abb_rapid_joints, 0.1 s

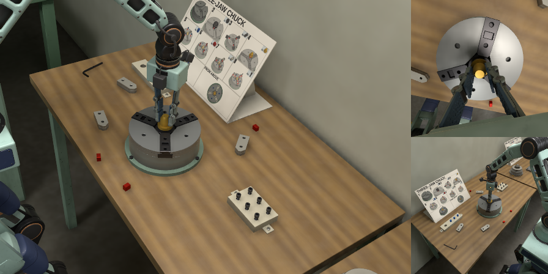R joints 10 33 -3 102 3 44 -44, 516 -102 125, 0 0 -100, 50 -86 0, 28. Torso joints 395. Base. Camera -74 -1066 1049, 46 60 -66, 83 -55 8
MoveAbsJ [9.5,33.5,-3.1,102.2,2.7,44.2,-44.4], vmax, fine, tool0;
g_MoveTo 28.1;
Set_torso [395.2];
Set_base [0.0,0.0,0.0];

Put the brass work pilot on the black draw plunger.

MoveAbsJ [9.6,33.8,-3.1,102.4,2.7,43.7,-44.4], vmax, fine, tool0;
g_MoveTo 15.3;
Set_base [0.2,0.1,0.0];
